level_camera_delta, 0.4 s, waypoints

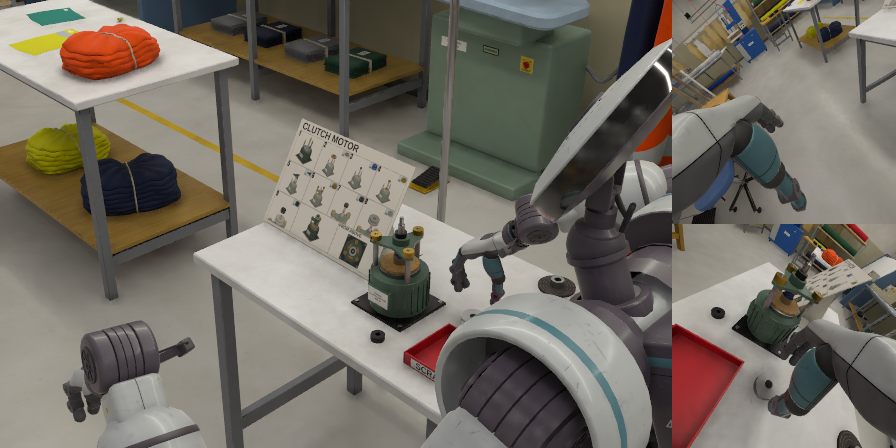R 314 1074 1585, 1 100 -1, -68 1 73, 72, tips 21 11 153, 33 103 155, 9 103 155. L -349 922 982, 0 100 0, 69 0 -73, 119, tips 21 14 152, 30 -130 154, 6 -130 154. Base. Camera 1924, 0 49 87, 100 0 0

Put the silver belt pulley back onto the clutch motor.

R501539499500500500499t500501500i500501500m500500500 L500500500 B500500500
